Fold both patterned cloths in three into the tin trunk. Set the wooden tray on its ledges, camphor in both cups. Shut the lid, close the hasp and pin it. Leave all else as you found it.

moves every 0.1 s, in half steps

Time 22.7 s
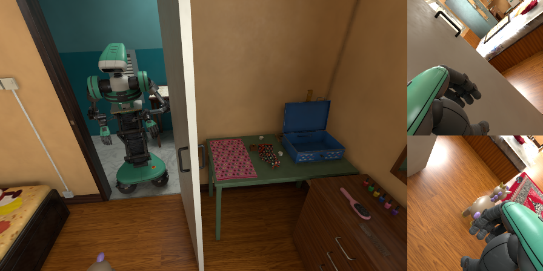C533 R296744602500600500540500408035t515522624i521572625m504572625r488572622l472575609e232720685 L395720584528589464465544583034t514478624i521428626m504428626r487428622l472426609e407709695

L447548580525516516500
L447548580525518516500
L448548579527518516500
L450548579527518514500
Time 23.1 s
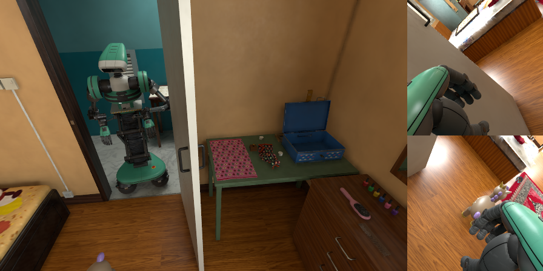C533 R296744602500600500540500408035t515522624i521572625m504572625r488572622l472575609e232720685 L383730600515596478473525593034t514478624i521428626m504428626r487428622l472426609e410708706

L450548579527518514500
L448548579525516516500
L449546577525516516500e515484536
L456540564521514512500
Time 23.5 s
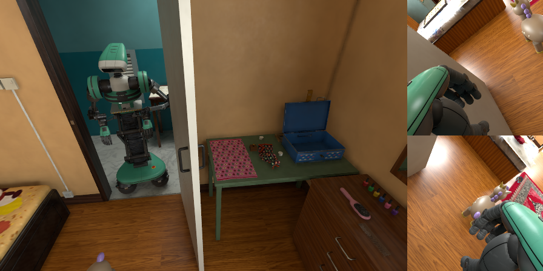C533 R296744602500600500540500408035t515522624i521572625m504572625r488572622l472575609e232720685 L372740617503600494483507598034t514478624i521428626m504428626r487428622l472426609e412705715

L470530547516512509500
L481518528510506507500
L493506510505502504500
L499500502
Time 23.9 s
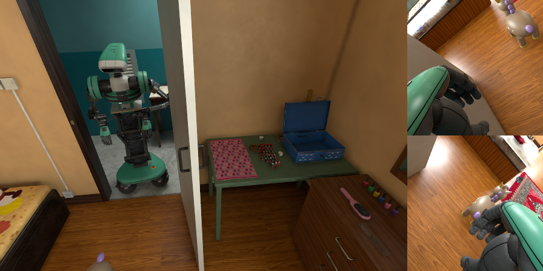C533 R296744602500600500540500408035t515522624i521572625m504572625r488572622l472575609e232720685 L369743622499600500486500599034t514478624i521428626m504428626r487428622l472426609e413704718

hold
hold
Le481516509
Le455536520
L498500499e434546527
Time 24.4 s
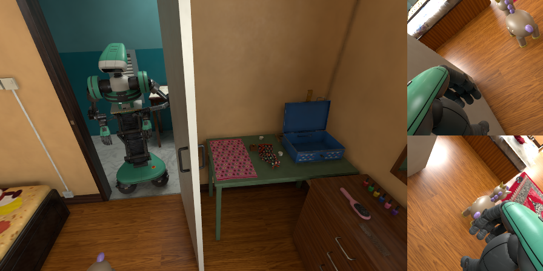C533 R296744602500600500540500408035t515522624i521572625m504572625r488572622l472575609e232720685 L369743622499600500487500599034t514478624i521428626m504428626r487428622l472426609e409707720

Le426544526
Le420540525
Le417538522
Le414536517
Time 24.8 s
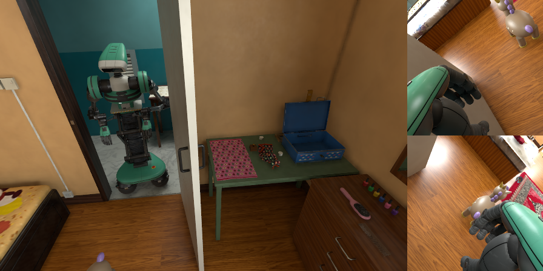C533 R296744602500600500540500408035t515522624i521572625m504572625r488572622l472575609e232720685 L369743622499600500487500599034t514478624i521428626m504428626r487428622l472426609e393716725

Le409530513
Le414522508
hold
Le481504501
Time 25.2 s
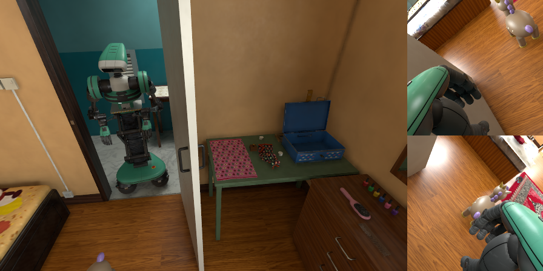C533 R296744602500600500540500408035t515522624i521572625m504572625r488572622l472575609e232720685 L369743622499600500486500599034t514478624i521428626m504428626r487428622l472426609e377721726

hold
hold
hold
B500500499
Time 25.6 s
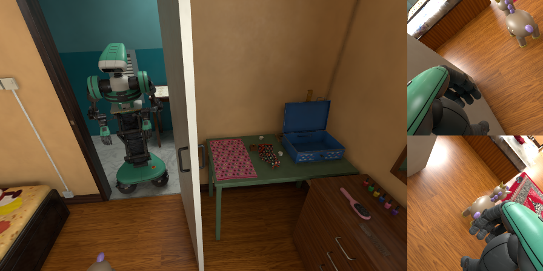C533 R296744602500600500540500408035t515522624i521572625m504572625r488572622l472575609e232720685 L369743622499600500486500599034t514478624i521428626m504428626r487428622l472426609e377721726

B503502493
B506504483
L502500499 B511507471
B515509461
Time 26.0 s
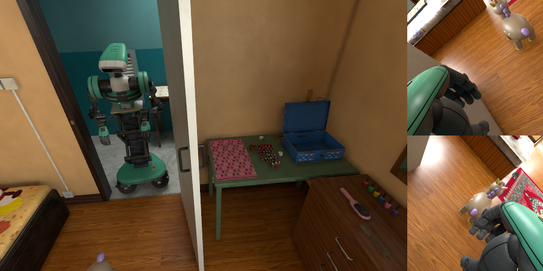C533 R293744601500600500534500406035t515522624i521572625m504572625r488572622l472575609e234720687 L367743616500600500492500600034t514478624i521428626m504428626r487428622l472426609e380721721

B519511451
B522513442
B525515434
B527516428
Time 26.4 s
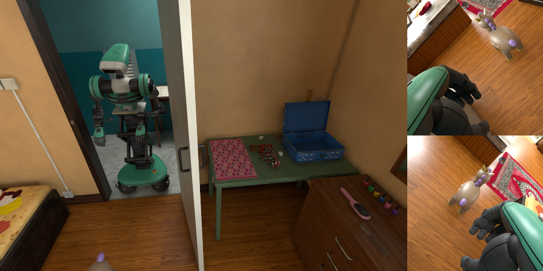C533 R284744597500600500517500402035t515522624i521572625m504572625r488572622l472575609e240720691 L359743600499600500510500600034t514478624i521428626m504428626r487428622l472426609e390721702

B529517423
B531518419
B532518417
B532518417
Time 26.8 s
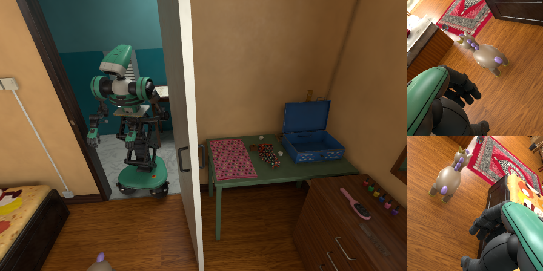C533 R271744594500600500494500400035t515522624i521572625m504572625r488572622l472575609e250720697 L345743579499600500533500595034t514478624i521428626m504428626r487428622l472426609e398721673

B531518418
B530518421
B528517425
B526515432
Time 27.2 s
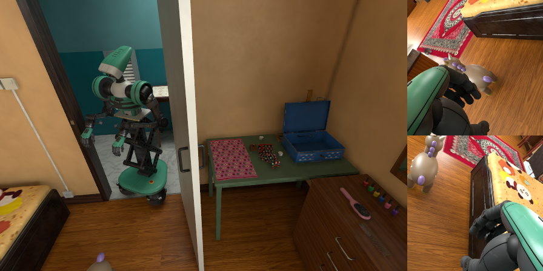C533 R258744595500600500472500404035t515522624i521572625m504572625r488572622l472575609e261720699 L327743564500600500553500585034t514478624i521428626m504428626r487428622l472426609e400721642

B523513439
B520512447
B516510457
B513508468
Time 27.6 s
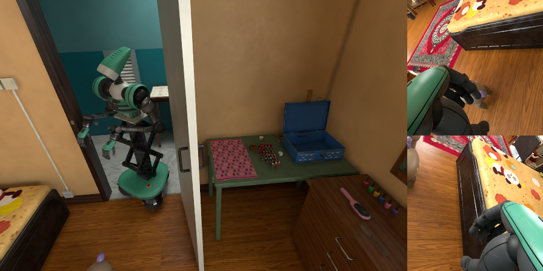C533 R250744597500600500458500409035t515522624i521572625m504572625r488572622l472575609e268720700 L314743556500600501565500576034t514478624i521428626m504428626r487428622l472426609e397721621

B508505478
B504503489
B503505493
B508512488
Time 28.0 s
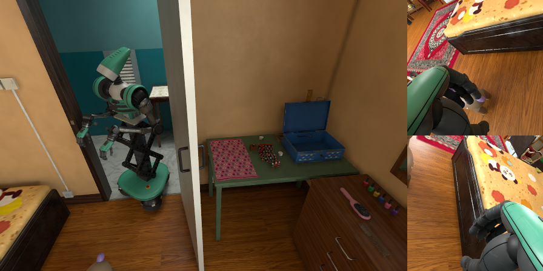C533 R248744598500600500455500411035t515522624i521572625m504572625r488572622l472575609e271720699 L311743554500600500567500574034t514478624i521428626m504428626r487428622l472426609e396721615

B515522478
B522532469
B527540460
B532546453
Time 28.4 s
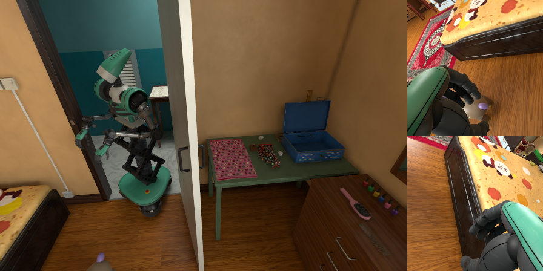C533 R250744589500600500446500416035t515522624i521572625m504572625r488572622l472575609e280720690 L307743540500600500574500567034t514478624i521428626m504428626r487428622l472426609e398721596

B536551447
B539554443
B540555442
B539554444
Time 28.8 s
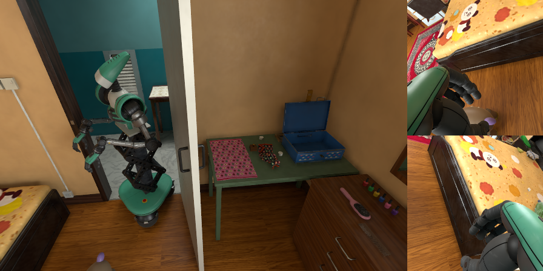C533 R250744577500600500433500425035t515522624i521572625m504572625r488572622l472575609e296720672 L299743519500600501584500554034t514478624i521428626m504428626r487428622l472426609e397721560

B537551447
B533546452
B528540459
B521532468
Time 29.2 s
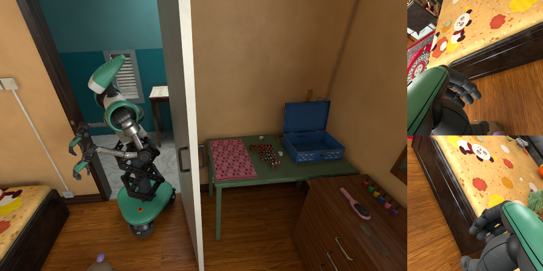C533 R248744567500600500424500435035t515522624i521572625m504572625r488572622l472575609e307720654 L289744503500600501591500542034t514478624i521428626m504428626r487428622l472426609e391721529

B515522477
B508512488
B502507495
B499512495
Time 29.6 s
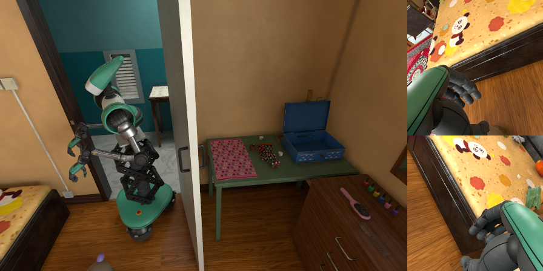C533 R247744565500600500422500437035t515522624i521572625m504572625r488572622l472575609e310720648 L286743499500600501592500539034t514478624i521428626m504428626r487428622l472426609e389721520

B499524491
B499536488
B498544485
B498548483
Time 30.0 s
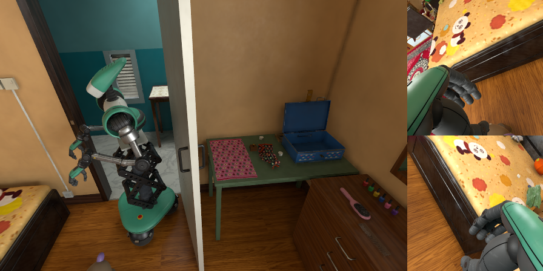C533 R254744557500600500420500440035t515522624i521572625m504572625r488572622l472575609e320720638 L291743490500600500593500536034t514478624i521428626m504428626r487428622l472426609e394721507

B498547483
B498544484
B498538486
B499528489
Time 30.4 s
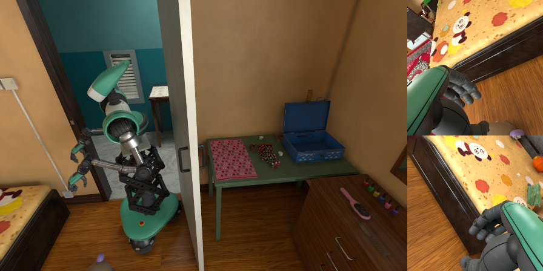C533 R264744544500600500417500444035t515522624i521572625m504572625r488572622l472575609e333720624 L298743476500600501595500532034t514478624i521428626m504428626r487428622l472426609e401721489

B499516494
hold
B500502500
B500501499
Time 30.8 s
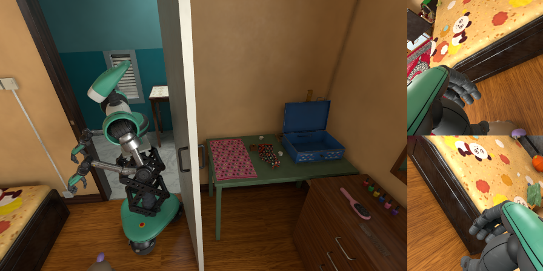C533 R265744543500600500417500445035t515522624i521572625m504572625r488572622l472575609e335720620 L298743475500600501595500531034t514478624i521428626m504428626r487428622l472426609e402721485

B500502499
B500504499
B500505499
B500505498
